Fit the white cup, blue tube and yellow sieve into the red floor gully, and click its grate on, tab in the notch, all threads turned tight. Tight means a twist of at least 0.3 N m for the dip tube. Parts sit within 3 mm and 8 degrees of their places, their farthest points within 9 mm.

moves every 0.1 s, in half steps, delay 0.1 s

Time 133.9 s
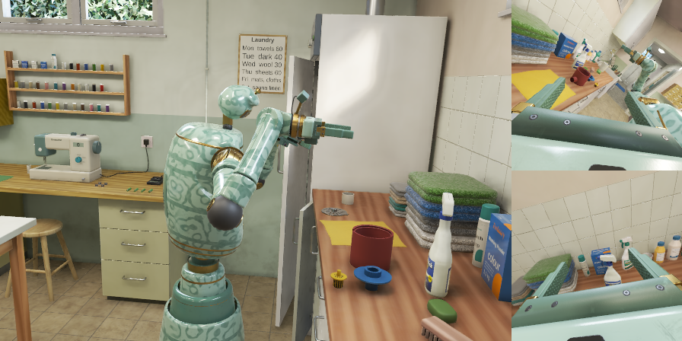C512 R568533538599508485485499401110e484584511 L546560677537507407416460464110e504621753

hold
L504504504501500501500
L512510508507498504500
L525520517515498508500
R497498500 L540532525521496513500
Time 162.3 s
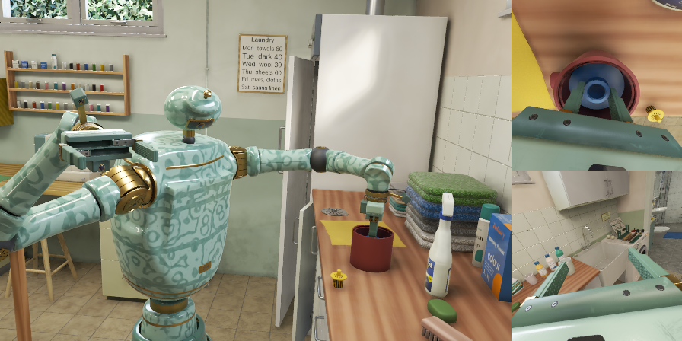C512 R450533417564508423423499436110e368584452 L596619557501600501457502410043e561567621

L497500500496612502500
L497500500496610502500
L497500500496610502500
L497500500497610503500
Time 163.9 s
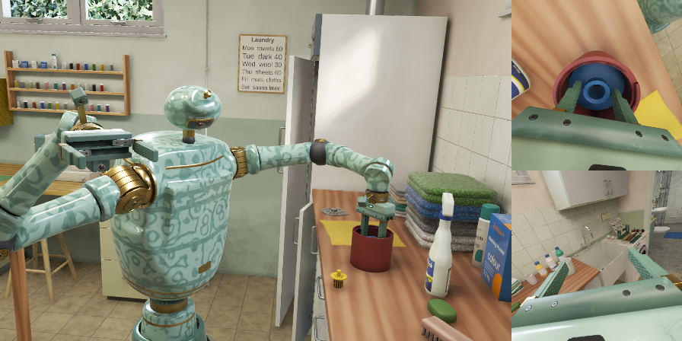C512 R450533417564508423423499436110e368584452 L596620558500600500438500578055e561561621

L499500501501390501500
L500500500500388500500
L499498501500388500500
L499498501501390501500
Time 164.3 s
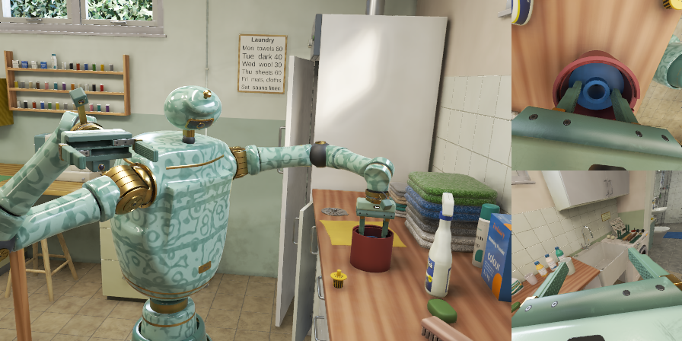C512 R450533417564508423423499436110e368584452 L596620557500600499400500508055e561563622

L500500500501390501500e503522497
L500500500501390501500
L499500501500388500500
L499498501500388500500
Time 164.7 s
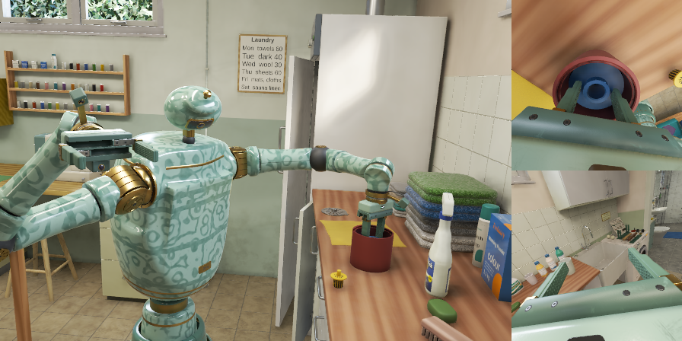C512 R450533417564508423423499436110e368584452 L596620557500600500426500433055e561567622

L500498500501390501500
L500500500501390501500
L500500500501390501500
L499500501501390501500
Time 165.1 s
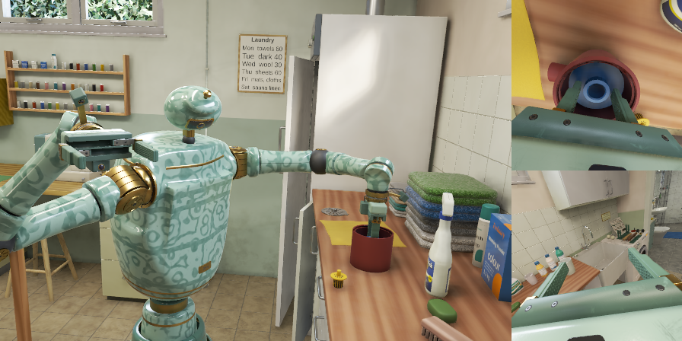C512 R450533417564508423423499436110e368584452 L596620557500600500498500400055e561569622

L499498501501390499500
L499500501503390500500
L500500500501390501500
L500500500500390500500
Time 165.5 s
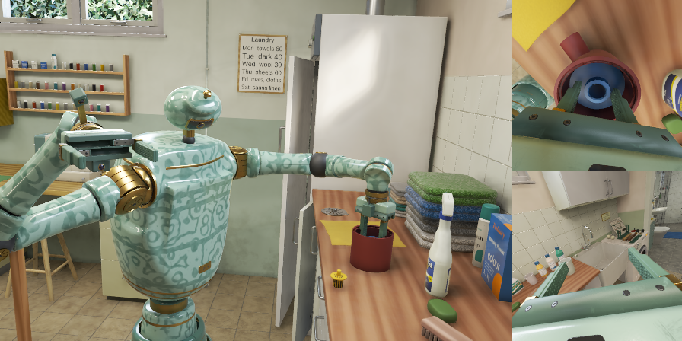C512 R450533417564508423423499436110e368584452 L595620558500600501571501430055e561572621

L499498501500388500500
L499498501501388501500
L500498500501398501500
L500500500500436500500
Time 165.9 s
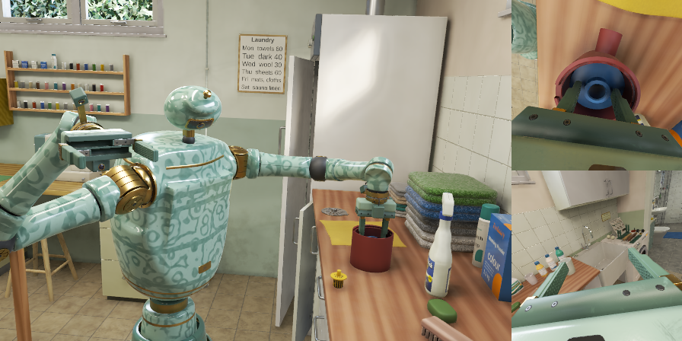C512 R450533417564508423423499436110e368584452 L595620557500600501600500504055e561576620

L499500501500476500500
L499500501
L500500500500500500483
hold
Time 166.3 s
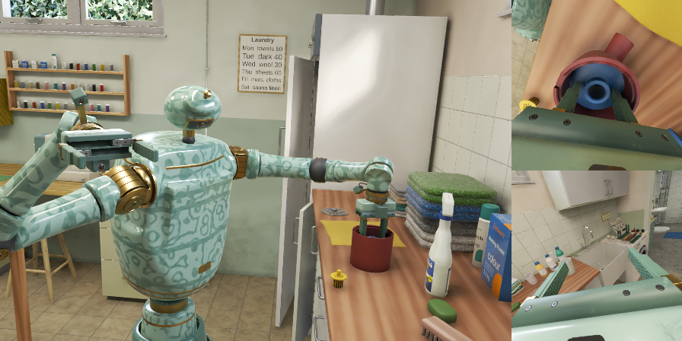C512 R450533417564508423423499436110e368584452 L595620558500600501597500523054e561577620

hold
hold
L499500501500500500493
L499500501500500500504
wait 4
L500500500500546500500
L500500500499590499500
L500500500499608499500
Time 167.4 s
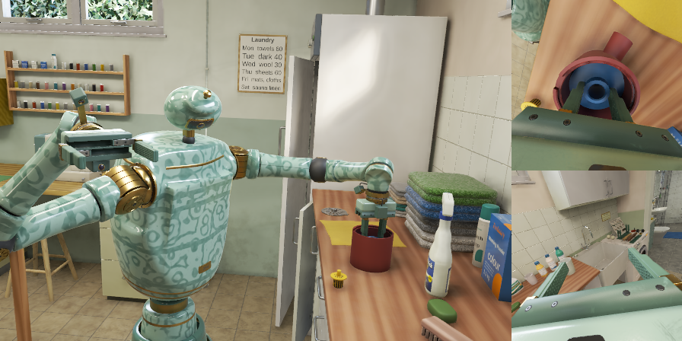C512 R450533417564508423423499436110e368584452 L596620558500600501599500511044e561576620

L499500501499610499500
L499500501499610499500
L497500500499610499500
L497500500499610499500
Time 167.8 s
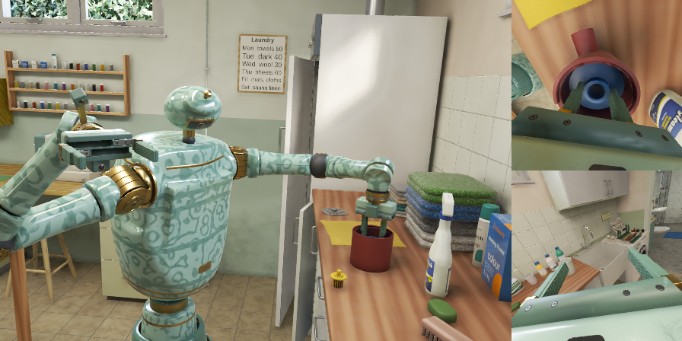C512 R450533417564508423423499436110e368584452 L596620558500600501577501436044e561573621

L497500500499610499500
L497500500497610500500
L497500500497610500500
L497500500496610499500
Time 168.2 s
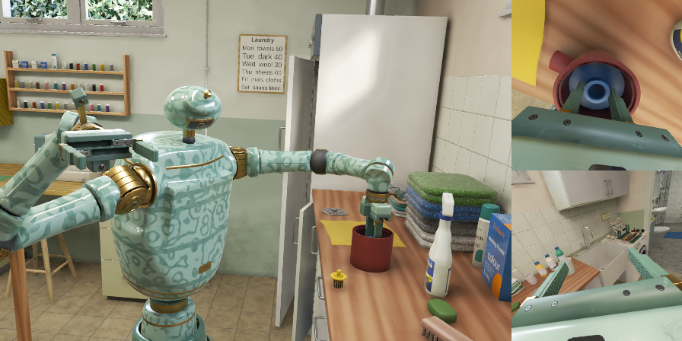C512 R450533417564508423423499436110e368584452 L596620558500600501506501400044e561569621

L497500500496608499500
L497500500497608500500
L497500500497610500500
L497500500497610503500
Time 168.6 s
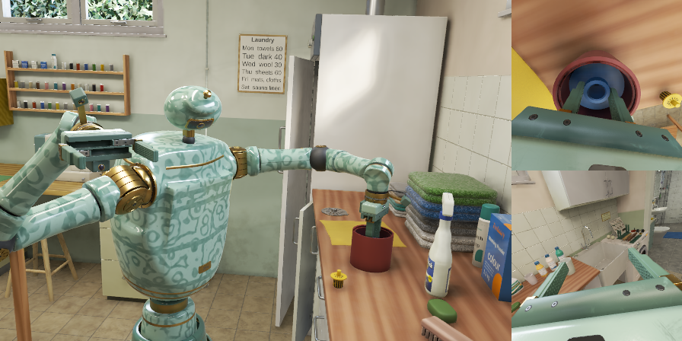C512 R450533417564508423423499436110e368584452 L596620557501600501433501426044e561566622

L497500500499610501500
L497500500499610501500
L497500500499610501500
L497500500499610501500
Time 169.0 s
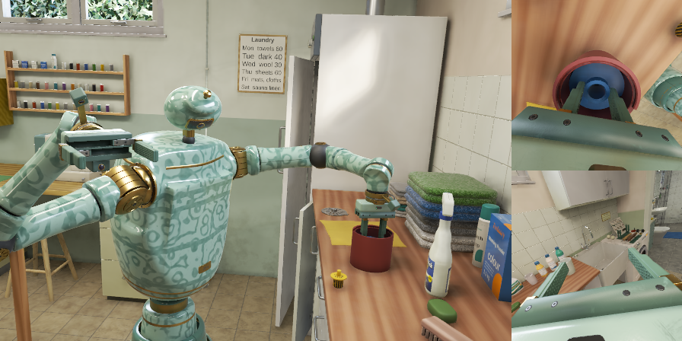C512 R450533417564508423423499436110e368584452 L596620557501600500400501498044e561563622

L497500500499610501500
L497500500499610501500
L497500500499602501511
L497500500499564501500
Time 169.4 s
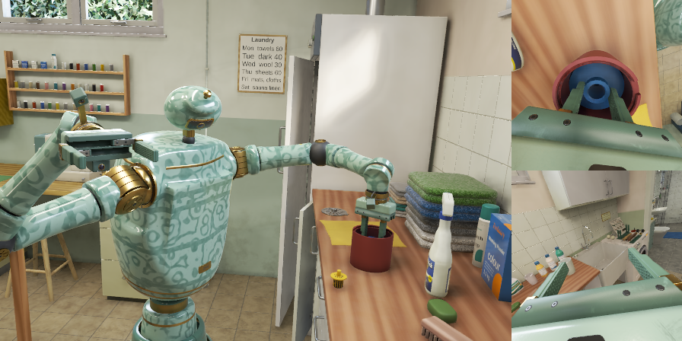C512 R450533417564508423423499436110e368584452 L596620558500600500430500572044e561561621

L497500500500524500500
hold
L501498501500492500500
L501498501500454500500
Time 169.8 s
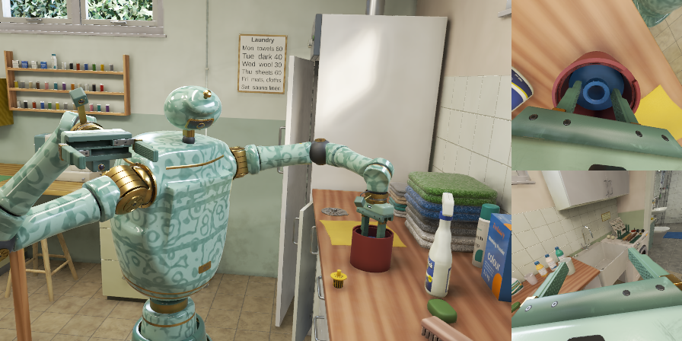C512 R450533417564508423423499436110e368584452 L595620557500600500454500589055e561560621

L500500500500414500500
L500500500500394500500
L499498501500392503500
L499498501501392501500
